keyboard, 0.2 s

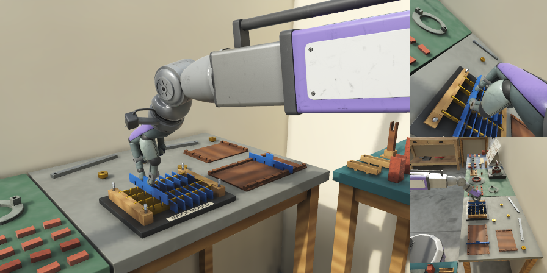R -121 270 663, 1 100 2, -62 -2 78, 3, tips 16 30 122, 16 64 122, 7 33 70, -8 28 64, -17 31 57. Base. Camera 337, 0 27 96, 100 1 0

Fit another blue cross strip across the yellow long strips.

> f2 x3
